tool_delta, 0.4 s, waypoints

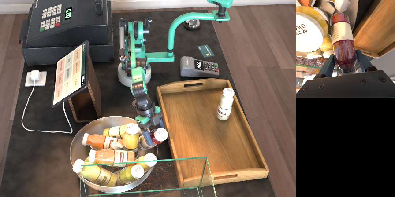R 44 957 754, 30 92 -25, 69 -3 72, 48. Camera 1147, 2 72 69, 100 -2 0

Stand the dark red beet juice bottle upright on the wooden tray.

R427524430520458499491
